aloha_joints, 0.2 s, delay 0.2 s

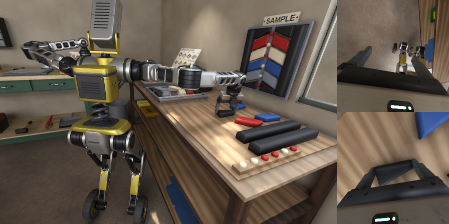R joints 87 135 -91 86 -72 78 -62, 91 -666 33, 29 6 -96, 20 -98 0, 99. L joints 146 75 -121 128 -65 100 -129, 302 296 158, 0 0 -100, 0 -100 0, 110. Torso joints 332. Base. Camera -777 -447 364, 91 12 -39, 14 -99 3
[2.544, 1.307, -2.118, 2.234, -1.142, 1.745, -2.245, 1.00, 1.511, 2.350, -1.587, 1.502, -1.261, 1.367, -1.085, 0.90, 0.332, 0.000, 0.000, 0.000]

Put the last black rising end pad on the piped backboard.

[2.541, 1.309, -2.121, 2.237, -1.148, 1.741, -2.244, 1.00, 1.496, 2.348, -1.499, 1.517, -1.265, 1.430, -1.027, 0.81, 0.334, 0.000, 0.000, 0.000]
